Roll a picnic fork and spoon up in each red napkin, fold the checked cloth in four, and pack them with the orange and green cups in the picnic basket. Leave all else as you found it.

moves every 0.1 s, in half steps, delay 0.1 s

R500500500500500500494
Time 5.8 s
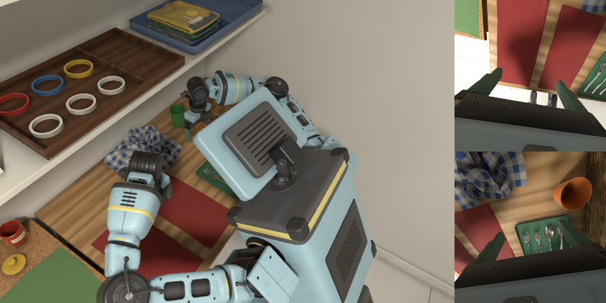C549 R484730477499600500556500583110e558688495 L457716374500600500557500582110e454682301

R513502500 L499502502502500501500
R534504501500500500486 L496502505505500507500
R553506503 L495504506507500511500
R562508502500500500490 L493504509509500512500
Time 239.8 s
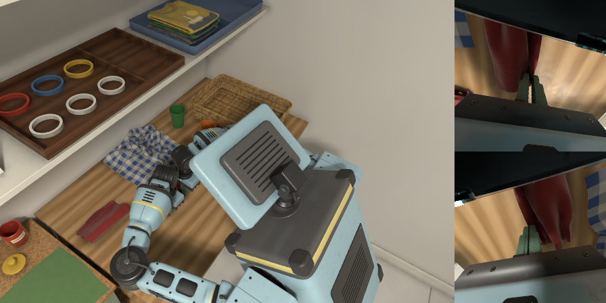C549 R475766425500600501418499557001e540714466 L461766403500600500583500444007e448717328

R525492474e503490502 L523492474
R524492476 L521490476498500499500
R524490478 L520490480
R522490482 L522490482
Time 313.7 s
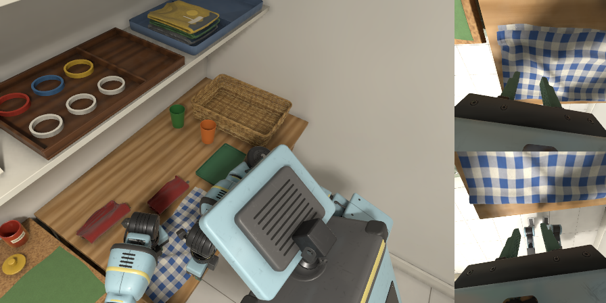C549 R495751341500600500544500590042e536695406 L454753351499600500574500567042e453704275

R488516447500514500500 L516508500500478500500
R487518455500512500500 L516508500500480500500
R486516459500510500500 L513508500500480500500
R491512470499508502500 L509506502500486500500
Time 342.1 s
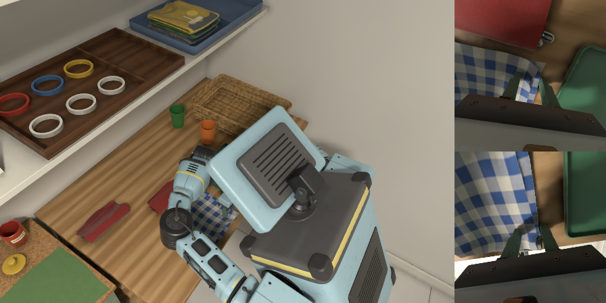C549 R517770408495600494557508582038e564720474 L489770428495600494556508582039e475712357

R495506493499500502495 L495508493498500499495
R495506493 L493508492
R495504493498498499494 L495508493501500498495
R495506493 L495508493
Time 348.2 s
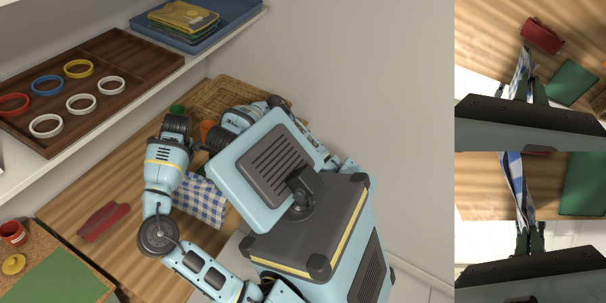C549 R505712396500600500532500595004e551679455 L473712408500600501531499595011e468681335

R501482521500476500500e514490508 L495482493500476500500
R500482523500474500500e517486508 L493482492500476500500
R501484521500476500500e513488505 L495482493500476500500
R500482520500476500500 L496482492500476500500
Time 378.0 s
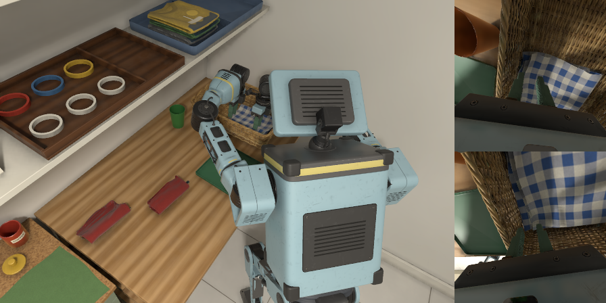C549 R551747510493599490550512585026e628705497 L521747528493599489550513585026e491699466

R508452503509496495503 L504450501509496495500e488472486
R509454505509496495500 L504452501509496495500e490474487
R508458506509496495503 L506458499509496495500
R506462505508496496500 L504462501507496495500
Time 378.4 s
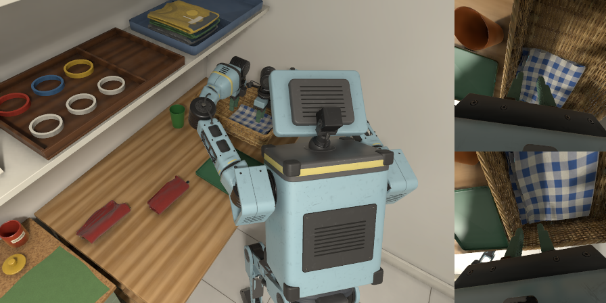C549 R552737511498600497548504588030e628696495 L522737528497600496548504588029e489693464

R505470504507496495500 L504470501505496497500
R503482502 L503482500504498498500
hold
hold
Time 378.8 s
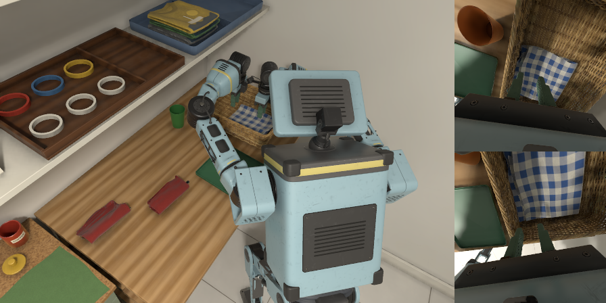C549 R553731512500600501546499589030e627692494 L523731528500600500546500589029e487690462

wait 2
B500500501
B499501506
B499501516
B498502527
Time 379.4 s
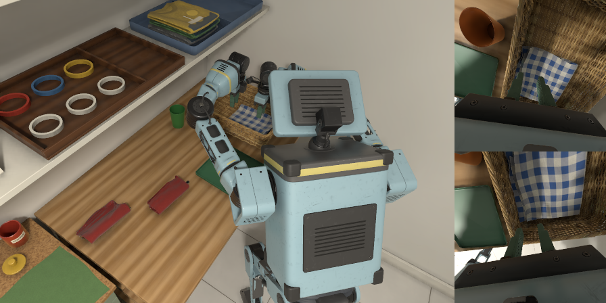C549 R552731511500600500545500589030e626692494 L521731527500600500545500589029e487690461

B497503538
B496504548
B495505557
B494506564
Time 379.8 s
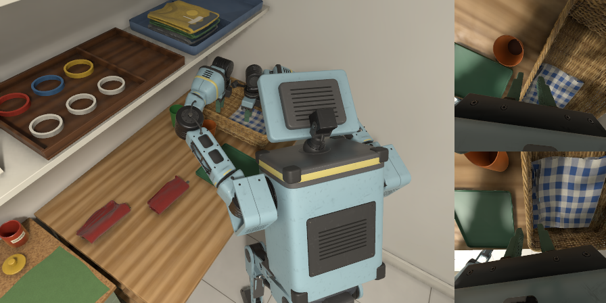C549 R535731503500600500534500594030e613692495 L502731515500600500533500594029e478690447

B494506569
B494506573
R500500500 B494506577
B493506577
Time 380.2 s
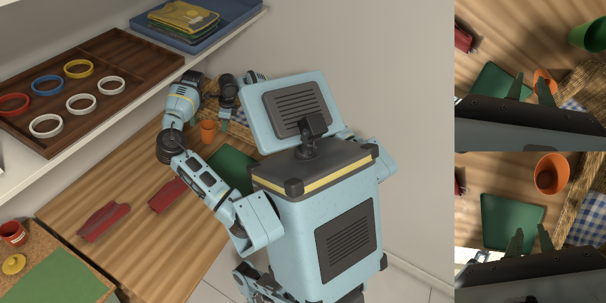C549 R509731484500600500513500599030e587692493 L474731489500600500512500599029e465691418

B493506576
B494506572
B494505569
B495505562
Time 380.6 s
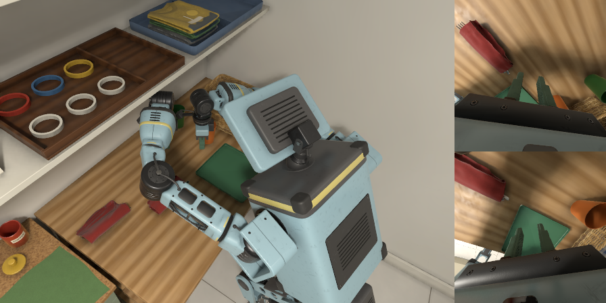C549 R486731458500600501489499599030e560692485 L452731455500600500489500599029e459691384

B496504555
B496504546
B497503536
B498502526
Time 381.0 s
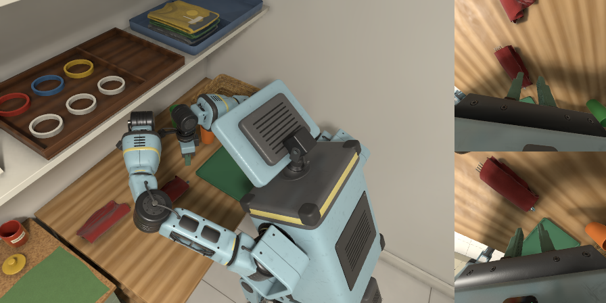C549 R475731438500600501474499596030e542692475 L441731429500600500473500596029e460691358

B499501515
hold
hold
R499502502500492500507 L502502494500492500508 B500500500
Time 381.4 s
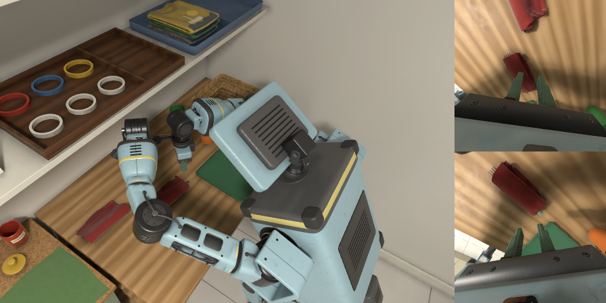C549 R472731433500600501470499595030e537692472 L439731422500600500470500595029e461691350

R498506503500484500517 L504506485500484500518
R496512505500480500500 L505512481500480500500
R495516506500476500512 L508516481500478500513
R494520508498474499500 L509520479500474500500
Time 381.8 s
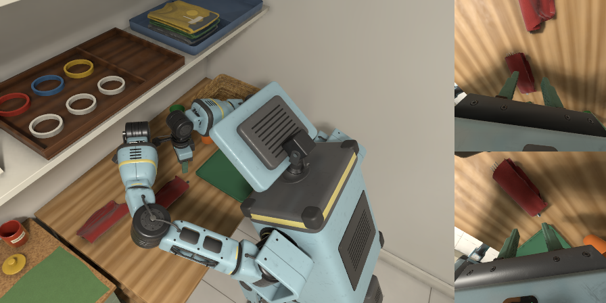C549 R472733433500600501458499591053e537693472 L440733419500600500458500591053e460691347

R494524508498472499512 L510524477500472500512
R492528507499472502500 L510528477500472500500
R492532507499472502512 L512532479500470500513
R492538507500472500500 L513536480498470499500
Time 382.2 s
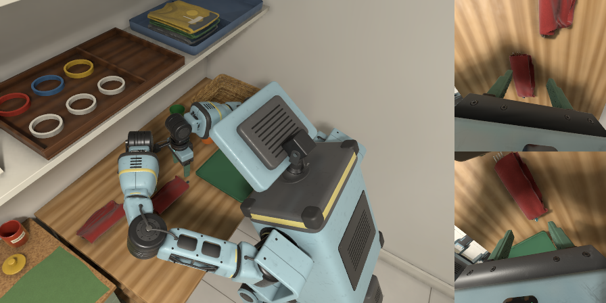C549 R470738435500600500442500582071e536697473 L442738415499600500442499582071e459693341

R491542505500472500511 L513540480500472497510e496510476
R491544505500472500500 L514544483501474498500
R492544504500474500507e496520499 L514544485500476500508
R493542502500480500500e498514499 L513542487500480500500
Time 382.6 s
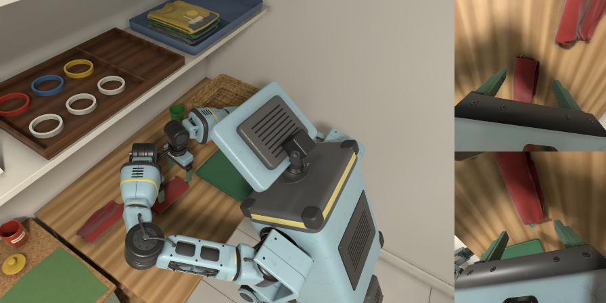C549 R468748436500600500424500565101e535702473 L446748410500600500424500565101e458696336

R493534502500484500500 L509536489500484500500
R496522502500490500500 L505520494500490500500
L502510497
hold
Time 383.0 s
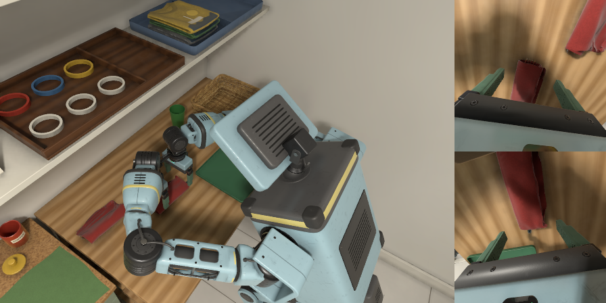C549 R467754437501600500418501557101e535706473 L447754408500600500418500557102e457699333

hold
hold
R500508500 L499510502
R498518499 L499520502
R500526497499502502500 L498526503500502500500
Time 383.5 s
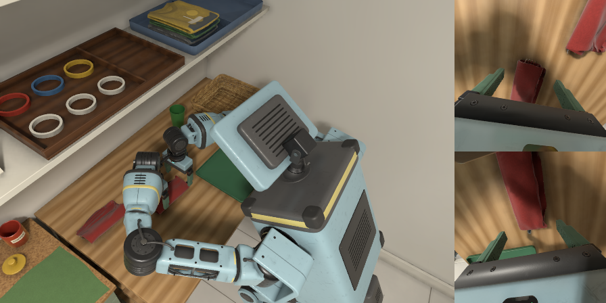C549 R467755437501600500418500557101e535706473 L447755409500600500418500557102e457699333

R500528497 L498528503502504501497
R500530500502504501500 L499530502
R501532498502504501497 L500532500500502500500
R501532498 L500532500
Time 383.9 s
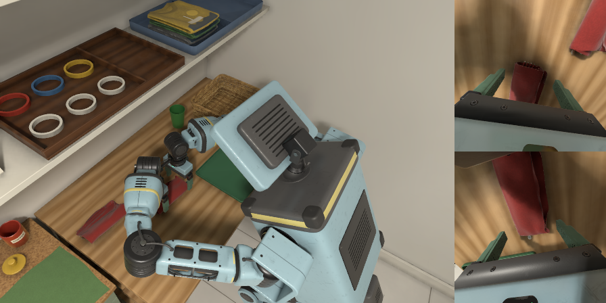C549 R467762436500600500419500559100e535709473 L447762409500600500419500559099e457702333

R500530500 L500532500
R500526500 L500526500
R500520500 L500520500500500500497
R500512500 L500512500
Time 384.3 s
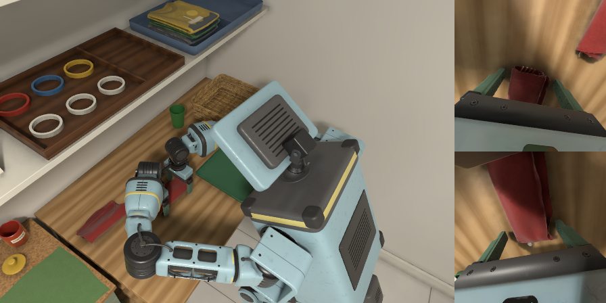C549 R467768436499600500419499559098e535713474 L447768409500600500419500559099e456706334

L500504500
hold
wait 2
R500500500500500500497 L500500500502500501497
hold
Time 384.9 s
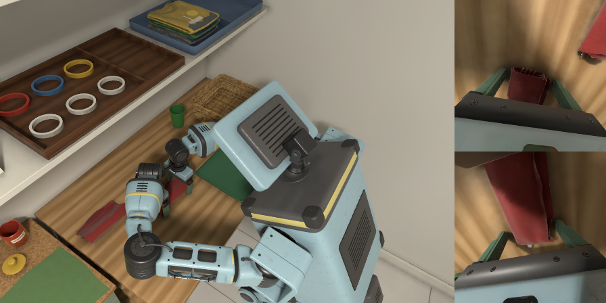C549 R467769436499600500419499559098e535714474 L447769409500600500419500559096e456707334

R501500498 L501500498500500500497
hold
R500502500 L500500500500500500497
R500502500500500497497 L500500500
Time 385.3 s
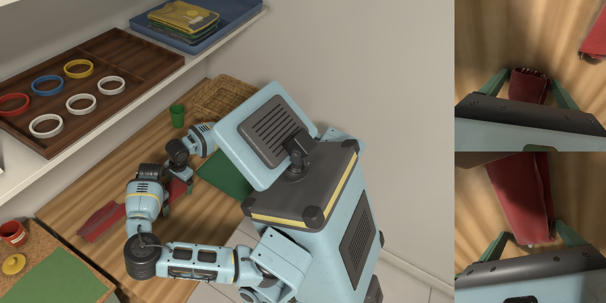C549 R467769436499600500419499559096e535714474 L447769409500600500419499559090e456707333

R501500498 L501500498500500500497
R501500498500500500497
L501500498500502500497
R500500500500500500497
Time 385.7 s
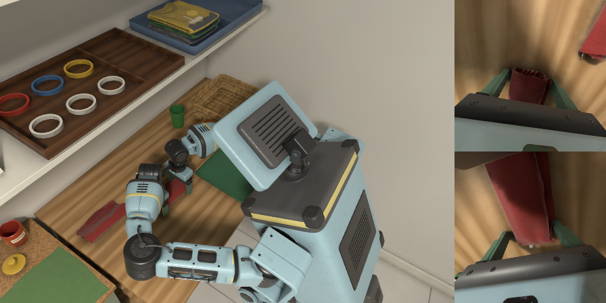C549 R467769436500600500419500559090e535714473 L447769409500600500419499559084e456707333

R500500500 L500500500500500500497
R500500500500500500497
L502500501500500500497
R501500498500500500497
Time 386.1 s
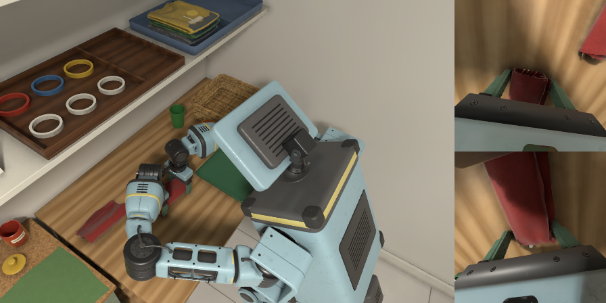C549 R467769436500600500419500559084e535714473 L447769409499600500420499559078e456707333

L500500500500500500497
R500500500500500500497
L500500500500500500497
R500500500500500500497
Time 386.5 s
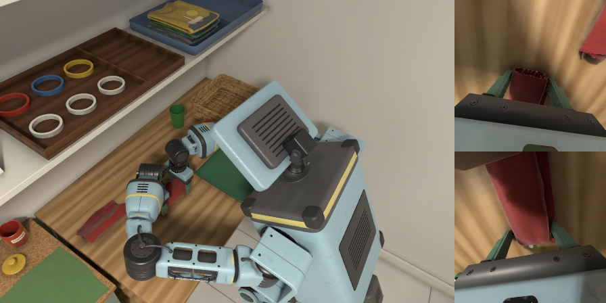C549 R467769436500600500419500559078e535714473 L447769409499600500420499559072e456707333

L500500500500500500497
R500500500500500500497
L500500500500500500497
R500500500500500500497
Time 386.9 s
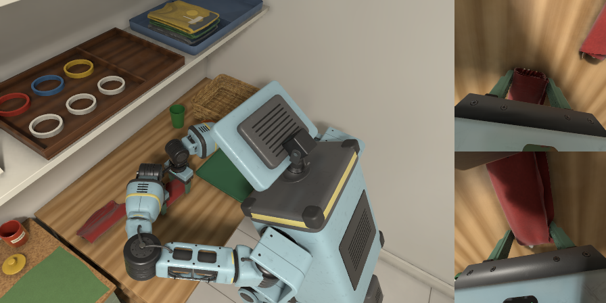C549 R467769436500600500419500559072e535714473 L447769409499600500420499559066e456707333

hold
R500500500500500500497
hold
R500500500500500500497
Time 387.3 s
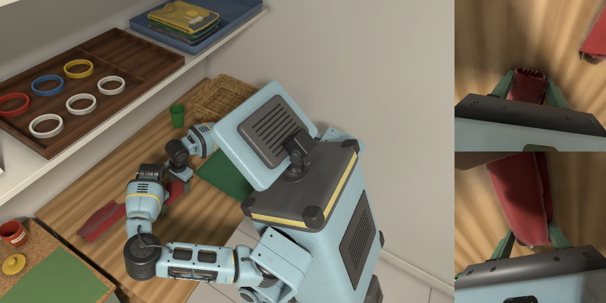C549 R467769436500600500419500559066e535714473 L447769409499600500420499559063e456707333

hold
hold
hold
R500500500500500500497 L500500500500500500497
hold
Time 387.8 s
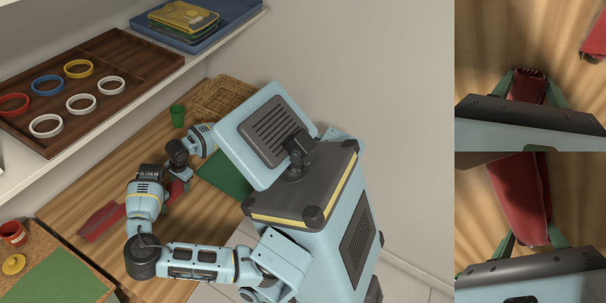C549 R467769436500600500419500559063e535714473 L447769409499600500420499559063e456707333

R501500498500500500497 L501500498500500500497
hold
R502500501500500500497 L500500500500500500497
hold
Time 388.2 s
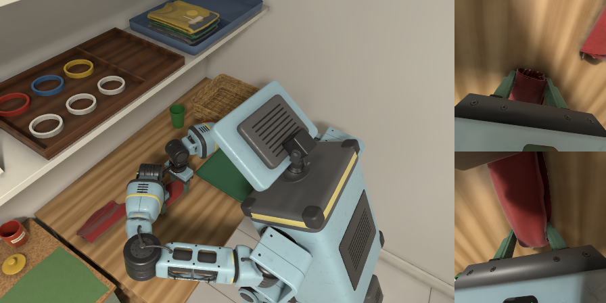C549 R468769436500600500419500559057e535714473 L448769409499600500420499559057e456707333

R500500500
R498500499500500500497 L500500500500500500497
hold
R501500498500500500497 L501502498500500500497
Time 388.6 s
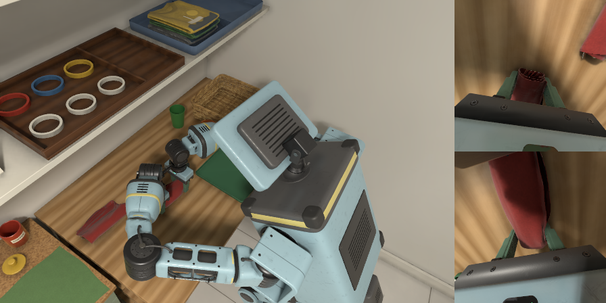C549 R468769436500600500419500559051e535714473 L447769409499600500420499559051e456707333

hold
hold
L500500500
R500500500500500500497 L500500500500500500497
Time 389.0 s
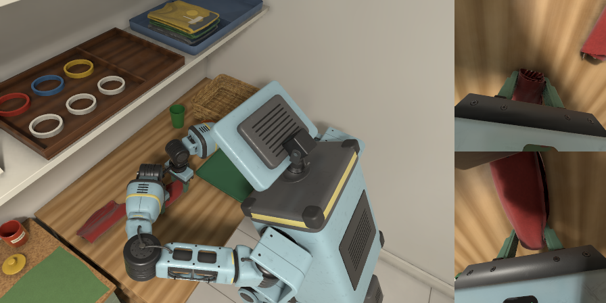C549 R468769436500600500419500559048e535714474 L448769408499600500420499559048e456707333

hold
R500500500500500500497 L500500500500500500497
hold
R502500501500500500497 L500500500500500500497
